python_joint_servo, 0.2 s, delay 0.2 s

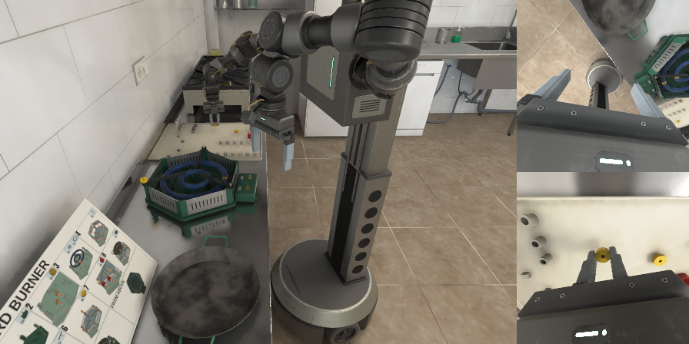R joints 67 67 -103 63 -54 7 3, 416 -659 48, 1 0 -100, -100 7 -1, 24. L joints 131 48 -120 128 -75 22 -172, 418 322 384, 0 0 -100, 38 -93 0, 110. Torso joints 876. Base. Camera 642 986 790, -23 -81 -54, -96 28 -1
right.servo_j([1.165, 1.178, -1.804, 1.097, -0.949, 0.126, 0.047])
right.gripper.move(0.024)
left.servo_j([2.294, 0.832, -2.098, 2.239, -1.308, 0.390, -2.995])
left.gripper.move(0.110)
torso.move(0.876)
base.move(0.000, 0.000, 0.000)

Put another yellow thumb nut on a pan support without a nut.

right.servo_j([1.291, 1.169, -1.836, 1.324, -1.039, 0.021, -0.310])
right.gripper.move(0.000)
left.servo_j([2.295, 0.831, -2.098, 2.241, -1.308, 0.390, -2.993])
